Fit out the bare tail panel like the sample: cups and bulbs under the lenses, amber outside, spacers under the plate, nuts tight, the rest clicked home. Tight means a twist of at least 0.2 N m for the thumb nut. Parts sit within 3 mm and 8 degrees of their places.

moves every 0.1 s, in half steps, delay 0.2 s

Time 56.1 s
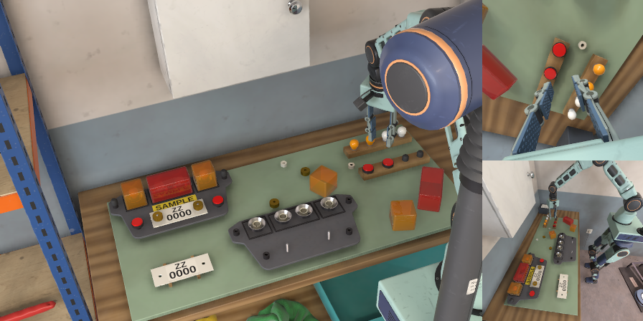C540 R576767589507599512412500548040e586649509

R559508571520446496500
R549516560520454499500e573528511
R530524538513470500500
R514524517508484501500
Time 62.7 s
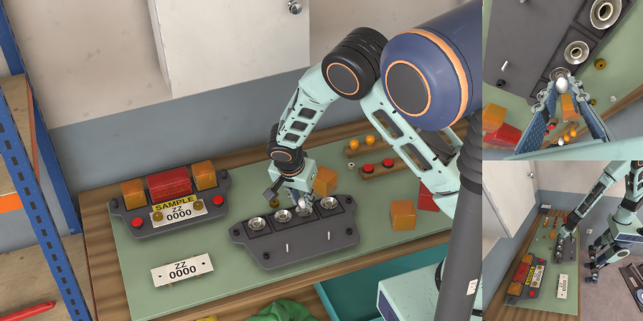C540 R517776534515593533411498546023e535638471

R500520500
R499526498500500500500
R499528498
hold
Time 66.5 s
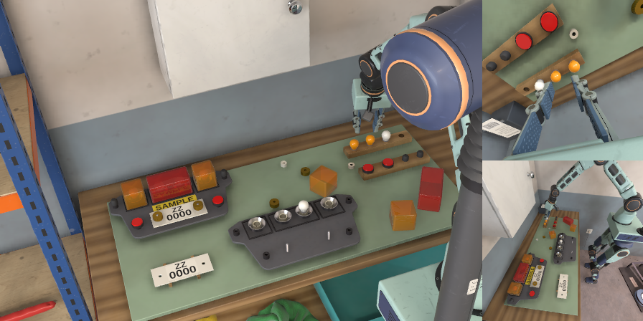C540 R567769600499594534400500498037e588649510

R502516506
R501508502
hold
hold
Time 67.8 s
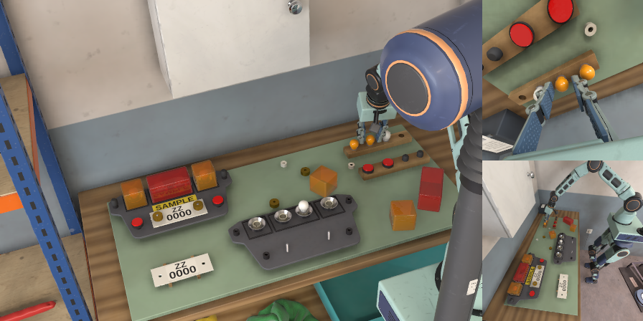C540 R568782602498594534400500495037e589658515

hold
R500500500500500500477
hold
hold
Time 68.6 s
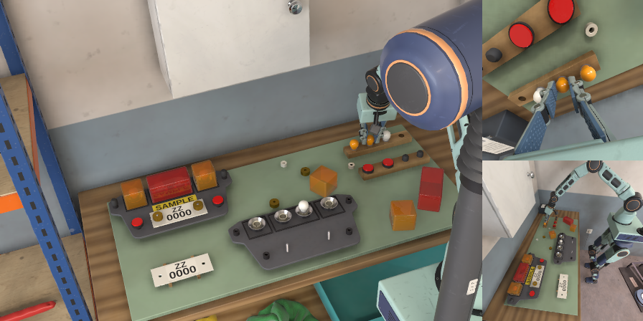C540 R569782602498594534400500496024e589658515

hold
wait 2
R500478500
R499456498500502500500
R495432491500506500500
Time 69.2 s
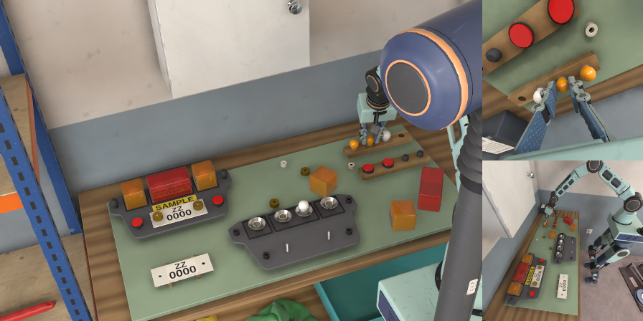C540 R569781602498594534400500496023e589657515

R489422481500510500500
R476426460500516500500
R465440438500518500500
R455462423499518498500e457444447
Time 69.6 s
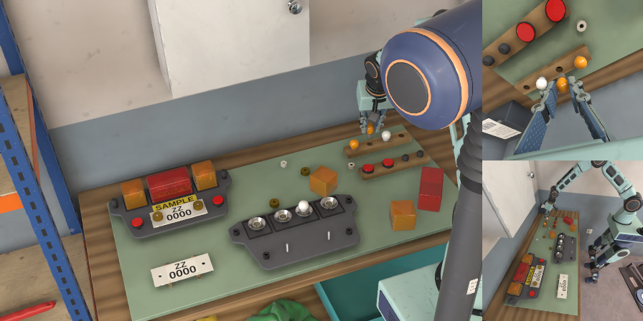C540 R567767599500594535400499501023e586645507

R450480414499518498500
R448494413500518500500
R447498411498518501500
R449500410497520500500
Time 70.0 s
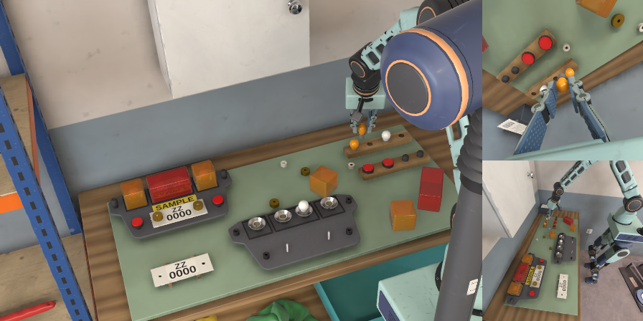C540 R557760581505594535401500515023e575634495

R448500413499518498500
R447502411500518500500
R448504413498518501500
R450514414498518501500
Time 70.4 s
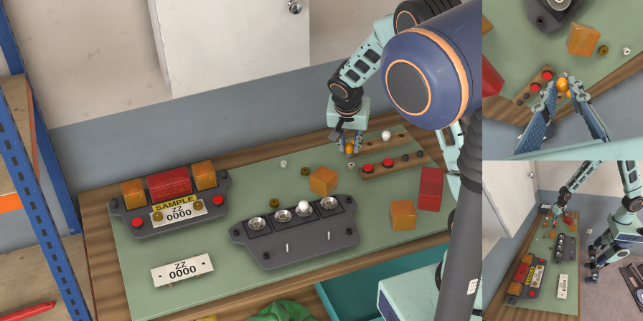C540 R546759561510594533404500529023e563629483

R454526419500518500500
R462540438500516500500
R475548458497514500500
R488544476
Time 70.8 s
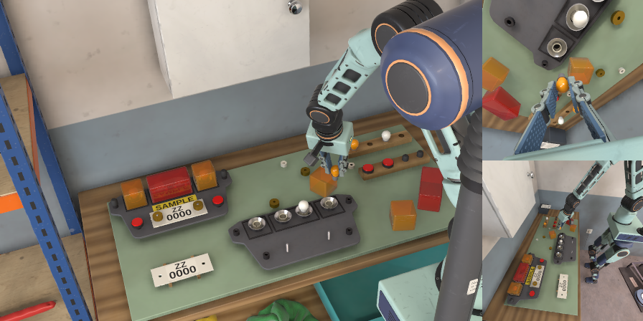C540 R535765542515594532410500543023e552629475

R496530493500504500500
R499516498
R498508501
hold
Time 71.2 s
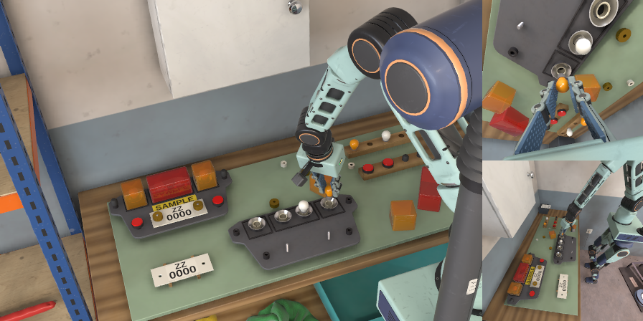C540 R533772539516594530412500547023e546633476

hold
hold
R499506498502500499500
R497512500503500495500
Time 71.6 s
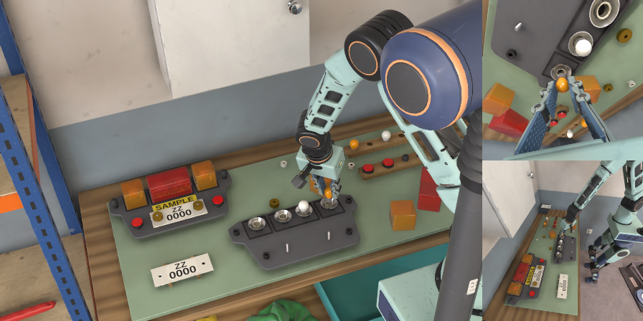C540 R533772539516594530412500547023e546633476

R497516500
R499520498500500497500
R500522500
R500524500e491516511
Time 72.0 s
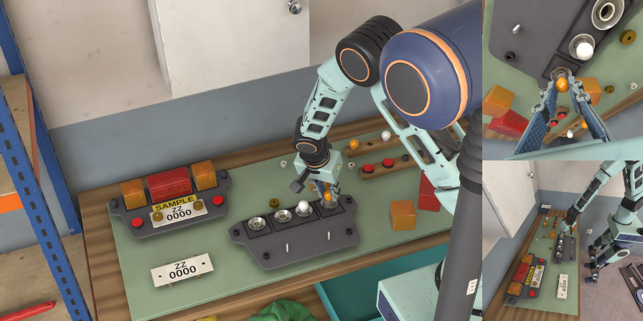C540 R533776539519593531412502547023e542636476

R498524501
R500524500
R498526501
hold
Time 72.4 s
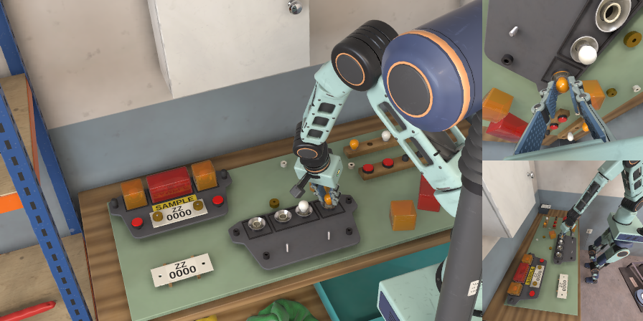C540 R533778539519593532412502547023e540638477

hold
R499512498
R499498498
R499496498
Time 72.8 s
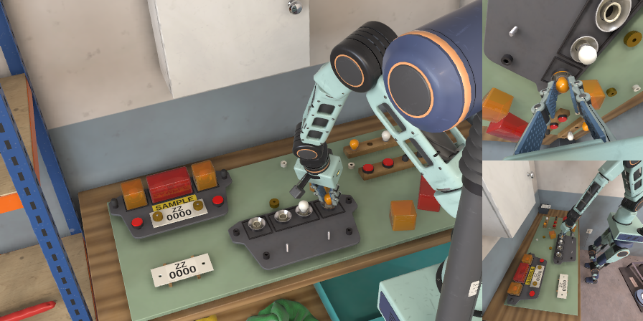C540 R533778539519593532412502547023e540638476

hold
hold
R497496500500500500514
hold
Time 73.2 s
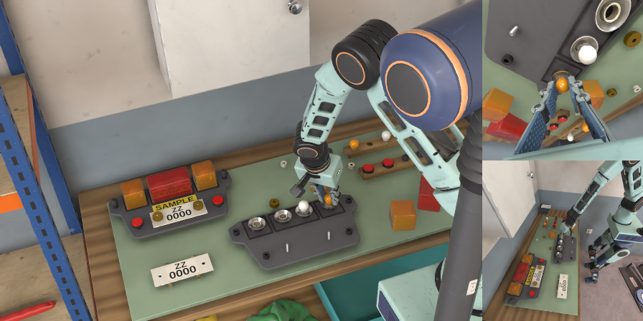C540 R533778539519593532412502547023e541637477

hold
hold
R503500500
hold
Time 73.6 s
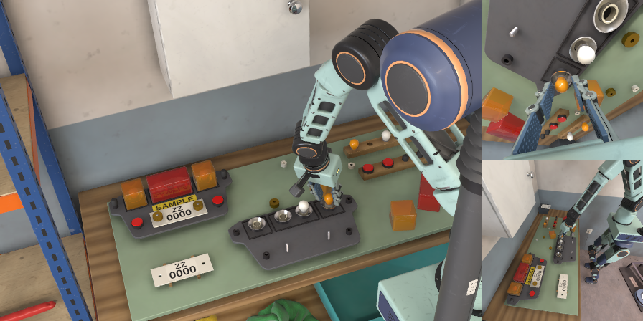C540 R533777539519593532412502547037e541637476

hold
hold
R500480500
R501458502
R512448514500498500500
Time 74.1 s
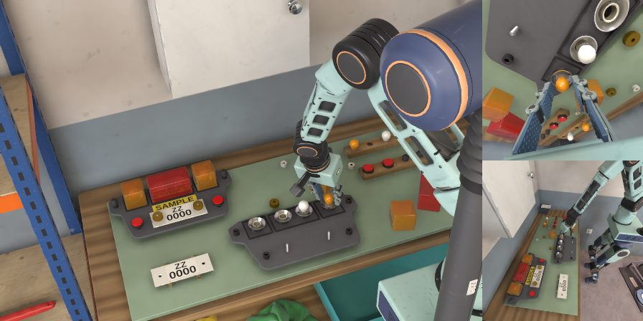C540 R533777539519593532412502547037e542636476

R525454532499496498500
R541468557497494500500
R557482578498492501500
R562496584500490500500
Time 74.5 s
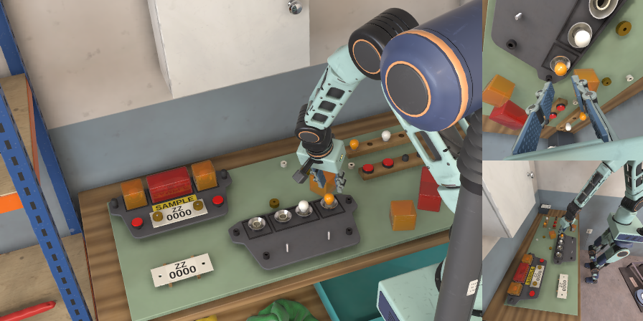C540 R536766544518593532411502545037e552631477

R560500585500490500500
R559502584501490502500
R563502585501490502500
R563502583500492500500
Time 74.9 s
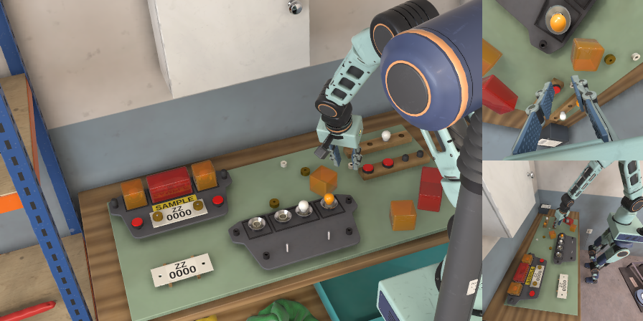C540 R551765565515593532407502537037e562633488

R562502584498492501503e564524553
R562502584500490503500e568528552
R563502585501490502500e563534546
R561506582501490502500
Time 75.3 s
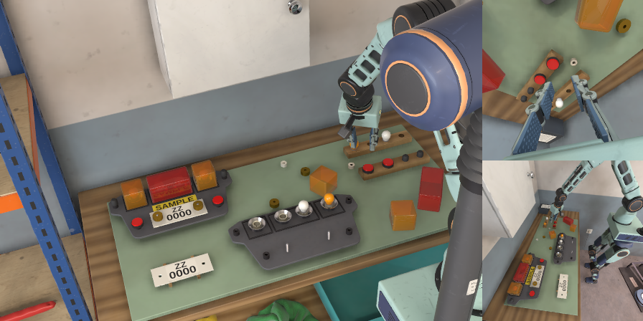C540 R562766581512594532405501532039e575639500

R556508581501490502500
R553516571500492500500
R542522558500492500500
R524526534
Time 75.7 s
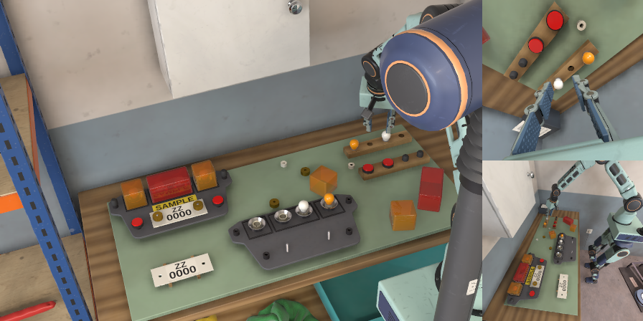C540 R575767599509594533403500525040e587649510

R510522515
R500514503
R500508500
hold
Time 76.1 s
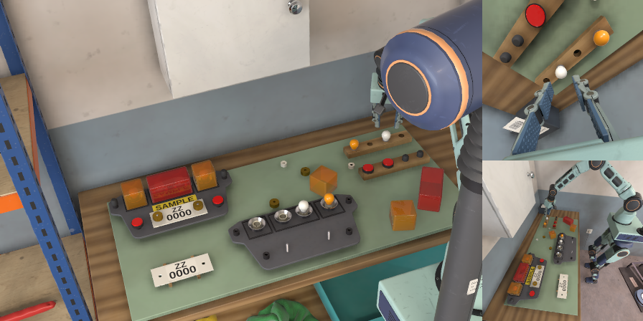C540 R580772606508594533402500522040e590655513

hold
hold
R498518501
R498538501
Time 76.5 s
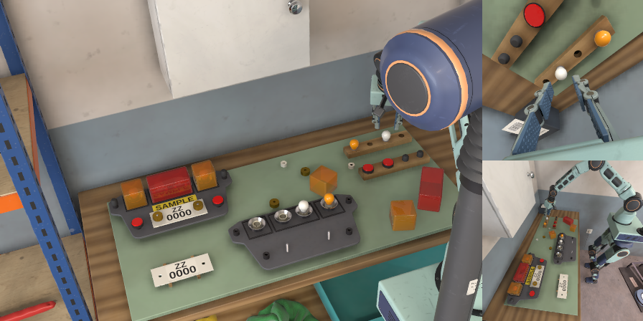C540 R580773606508594533403500522040e589655513

R500542500500498500500
R500532500
R500520500
R500512500
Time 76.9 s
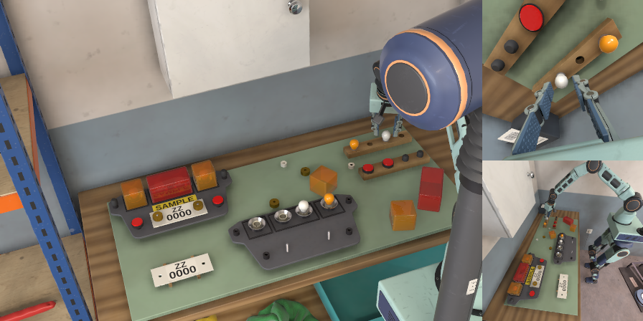C540 R580781606507594533402500522040e589659516

hold
hold
R500500500
hold
R500500500500500500474
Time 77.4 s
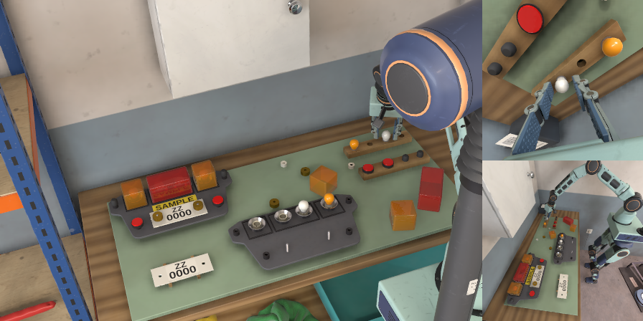C540 R580782606507594533402500521040e588660516

hold
hold
hold
hold
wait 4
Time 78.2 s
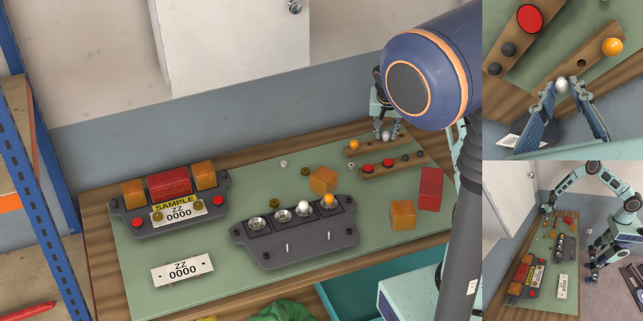C540 R580782606507594533402500521024e588660516

hold
hold
hold
R500478500
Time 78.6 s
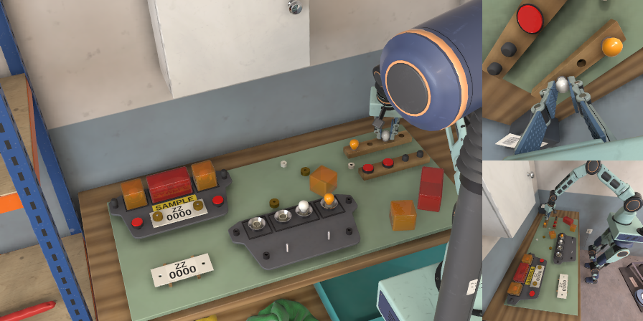C540 R580782606507594533402500521023e588660516

R499452498
R490426488500504500500
R476416476500506500500
R454426455500506500500
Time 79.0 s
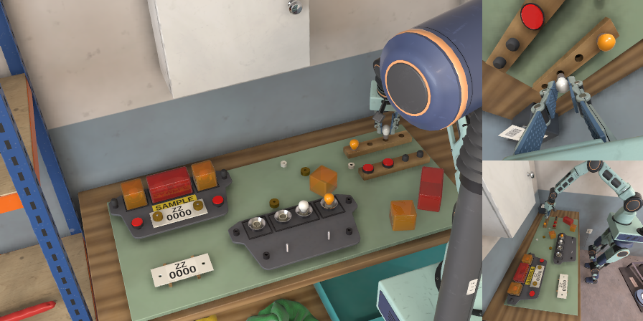C540 R579770604508594534403500523023e588654513

R435450437498506501500e465444456
R424472428499508498500e455452457
R420488426499508498500e446464459
R418498423498508501500
